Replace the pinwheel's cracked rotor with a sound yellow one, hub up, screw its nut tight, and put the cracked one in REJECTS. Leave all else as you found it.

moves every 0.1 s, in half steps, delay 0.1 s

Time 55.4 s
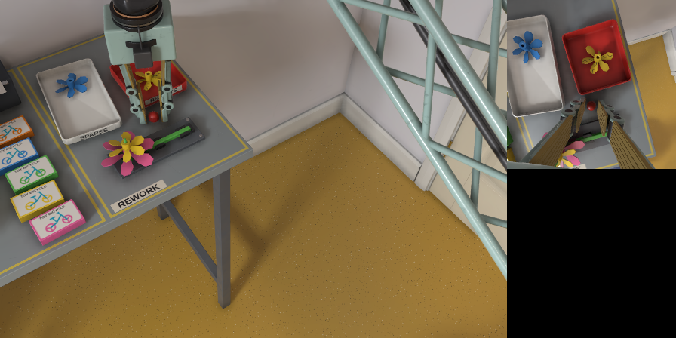C553 R456714448500600500598500519032e508544385

hold
hold
hold
hold
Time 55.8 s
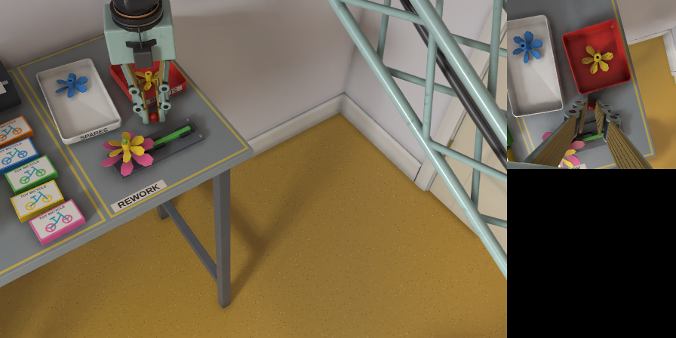C553 R456714448500600500598500519020e508544385

hold
R500500500500500500492
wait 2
R500484500
R500466500
R500434497
R497416492
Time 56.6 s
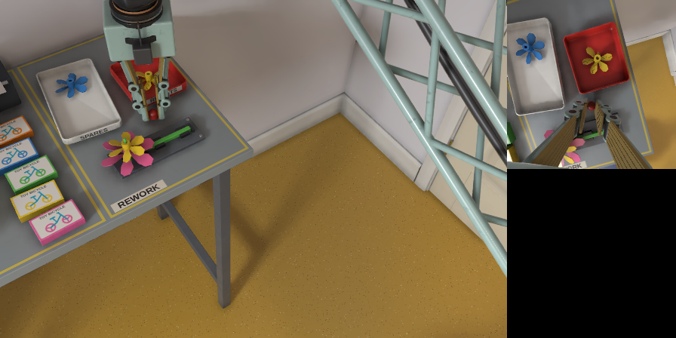C553 R456711448500600500598500519020e509542384

R491414467499496498500
R483434443499492498500
R475464416498490497500
R471486404498490497500
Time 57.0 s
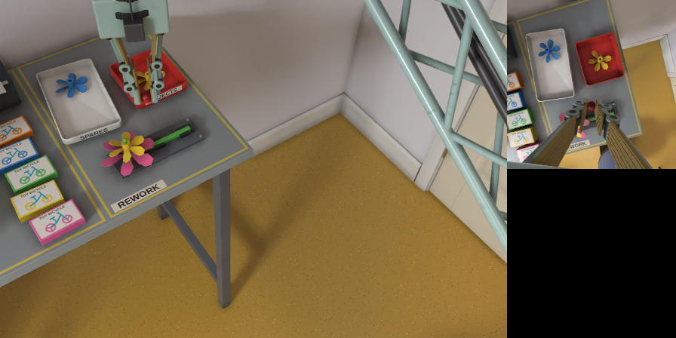C553 R454694442499600501598501522020e511529375

R471500404497490500500
R476504418497490500500
R485514446
R491524474497496500500
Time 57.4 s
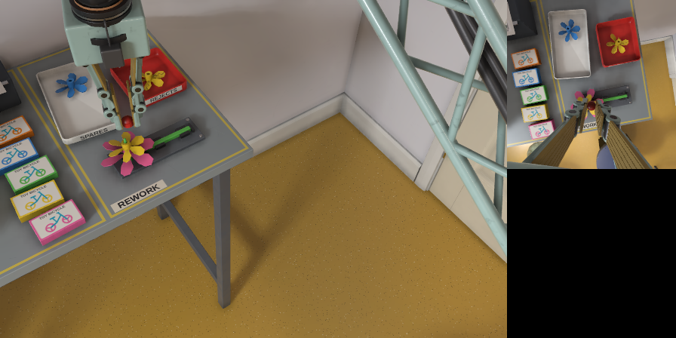C553 R449692423500600502596500529020e507523364

R498518494
hold
hold
hold
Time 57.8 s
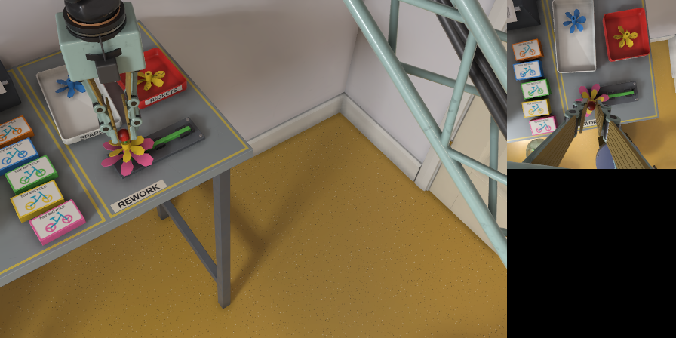C553 R447696419500600500595500530020e505524363

hold
R500506500
R498512501
R498516501
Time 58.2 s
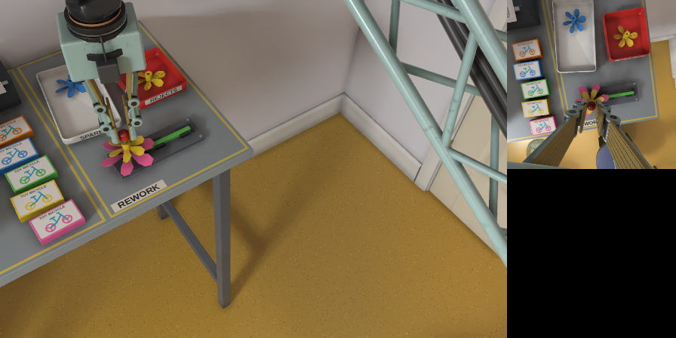C553 R447696419500600500595500530020e505524364

R500512500
R500506500
R500502500500506500500
R500502500500536500500
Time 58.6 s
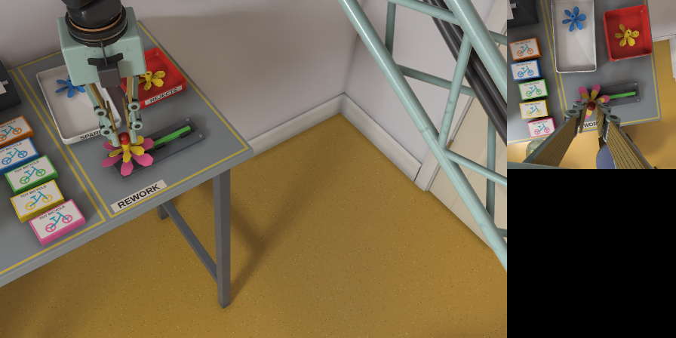C553 R447698419500600500595500530020e504526364

R500502500498566501500
R500502500498580501500
R500502500500582500500
R500502500500582500500
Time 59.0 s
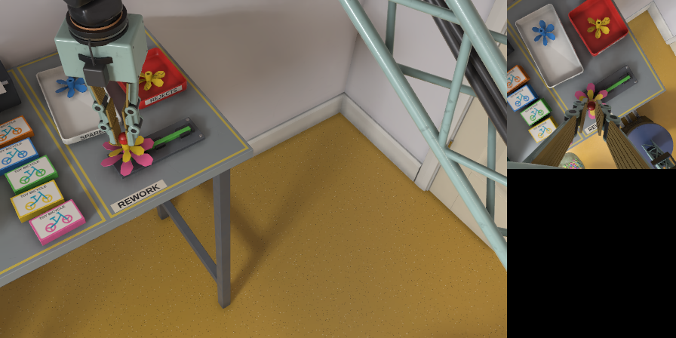C553 R447698419500600500599500483020e504526365

R500502500500582500500
R500502500500582500500
R500502500500580500500
R500502500500582500500
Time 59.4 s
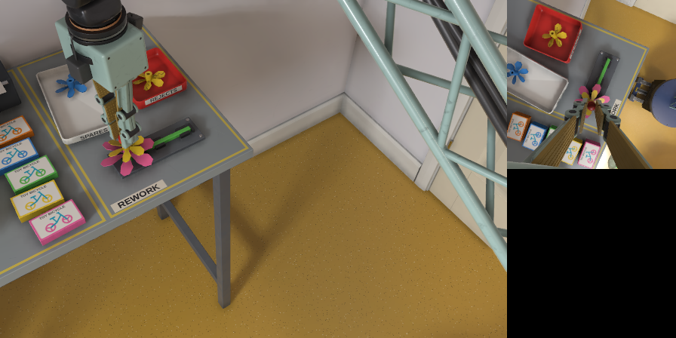C553 R447698419500600500571500430020e504526365

R500502500498582501500
R500502500500582500500
R500502500500580500500
R499502498500580500500
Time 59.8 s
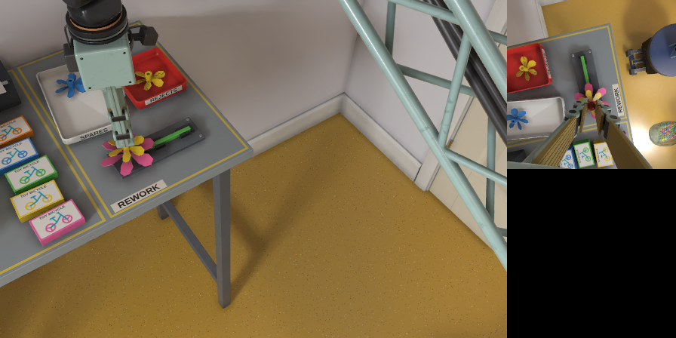C553 R448698419500600500518500402020e504526365

R500502500500580500500
R500502500500582500500
R500502500498582501500
R500502500498582501500
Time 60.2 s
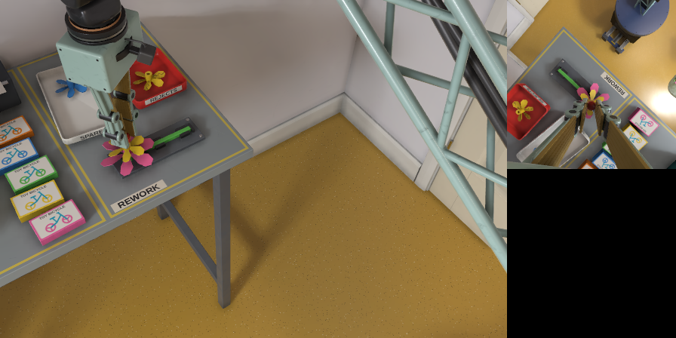C553 R447698419500600500459500409020e504526364

R500502500500580500500
R499504498500580500500
R499504498500580500500
R500502500500582500500
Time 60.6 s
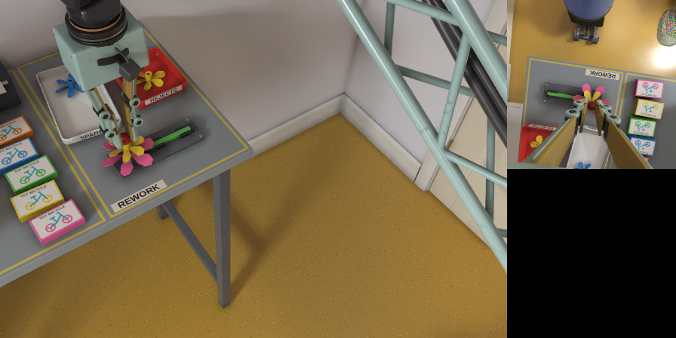C553 R447698419500600500415500447020e504526364

R500502500500582500500
R500504500500580500500
R500504500500580500500
R500502500500582500500
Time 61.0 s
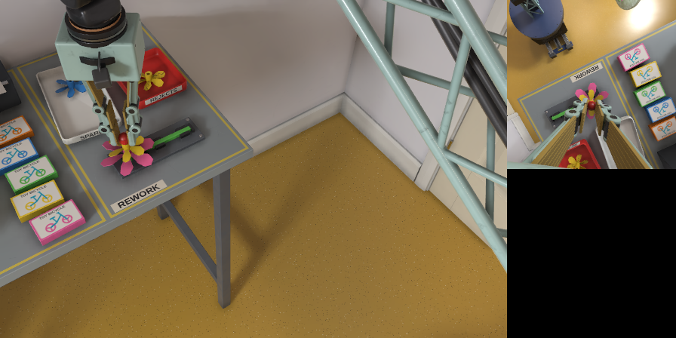C553 R447698419500600500400500505020e504526364

R500502500500582500500
R500504500500580500500
R500504500500580500500
R500502500500580500500
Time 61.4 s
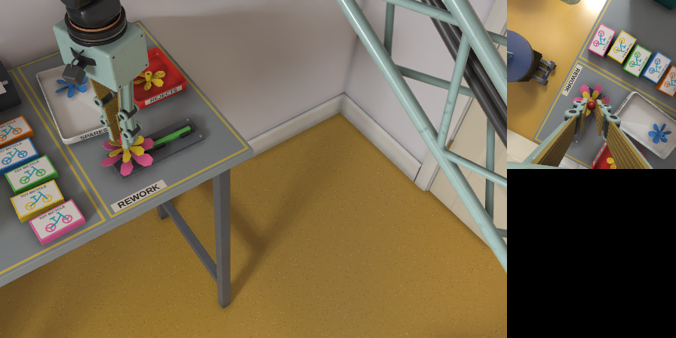C553 R447699419500600500421500561020e504526364

R500502500500580500500
R500504500500582500500
R500504500500582500500
R500502500500580500500
